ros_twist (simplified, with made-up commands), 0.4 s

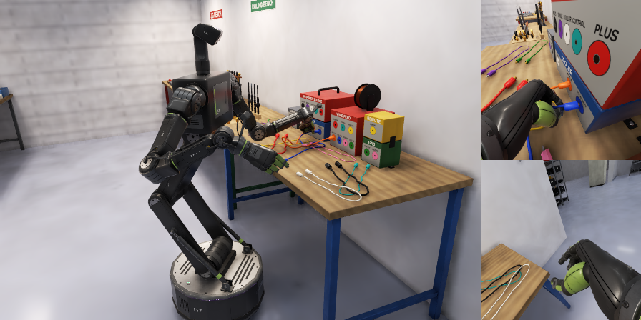R 457 -358 1020, 43 67 -61, 84 -55 -1, 19, tips 15 23 124, 15 71 125, 6 43 74, -10 40 66, -22 39 59. L 428 624 855, 42 37 -83, 65 -76 -1, 0, tips 12 -50 119, 16 -56 124, 7 -45 63, -10 -43 56, -22 -42 51. Base. Camera 723 -1471 1457, -33 88 -34, 94 33 -5

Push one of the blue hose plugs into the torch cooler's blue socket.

right_twist: {linear: {x: 0.000, y: 0.000, z: 0.000}, angular: {x: 0.00, y: 0.00, z: 0.00}}
right_gripper: {position: 0.019}
right_thumb: {thumb_x: 0.000, thumb_y: 0.000, thumb_z: 0.000}
right_index: {index_x: 0.000, index_y: 0.000, index_z: 0.000}
right_middle: {middle_x: 0.000, middle_y: 0.000, middle_z: 0.000}
right_ring: {ring_x: 0.000, ring_y: 0.000, ring_z: 0.000}
right_little: {little_x: 0.000, little_y: 0.000, little_z: 0.000}
left_twist: {linear: {x: 0.008, y: -0.004, z: 0.003}, angular: {x: 0.00, y: 0.00, z: 0.00}}
left_gripper: {position: 0.000}
left_thumb: {thumb_x: 0.000, thumb_y: 0.000, thumb_z: 0.000}
left_index: {index_x: 0.000, index_y: 0.000, index_z: 0.000}
left_middle: {middle_x: 0.000, middle_y: 0.000, middle_z: 0.000}
left_ring: {ring_x: 0.000, ring_y: 0.000, ring_z: 0.000}
left_little: {little_x: 0.000, little_y: 0.000, little_z: 0.000}
cmd_vel: {linear: {x: 0.000, y: 0.000}, angular: {z: 0.000}}
